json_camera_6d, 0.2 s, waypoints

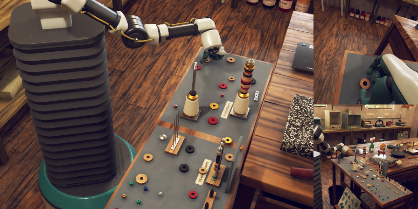R 225 -203 1742, -25 55 80, 67 -49 55, 21, tips 17 22 107, 17 71 108, 7 43 74, -10 40 66, -22 39 60. Base. Camera 1895, 1 -74 -67
{"arm": {"position": [0.225, -0.203, 1.742], "rotation": [-0.698, -0.674, 0.243, 0.670, -0.495, 0.553], "gripper": 0.021, "thumb": [0.017, 0.022, 0.107], "index": [0.017, 0.071, 0.108], "middle": [0.007, 0.043, 0.074], "ring": [-0.010, 0.040, 0.066], "little": [-0.022, 0.039, 0.060]}, "base": [0.000, 0.000, 0.000]}

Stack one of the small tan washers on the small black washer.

{"arm": {"position": [0.226, -0.193, 1.750], "rotation": [-0.698, -0.673, 0.244, 0.670, -0.496, 0.552], "gripper": 0.020, "thumb": [0.016, 0.022, 0.107], "index": [0.016, 0.072, 0.108], "middle": [0.007, 0.043, 0.074], "ring": [-0.010, 0.040, 0.065], "little": [-0.021, 0.039, 0.060]}, "base": [0.000, 0.000, 0.000]}
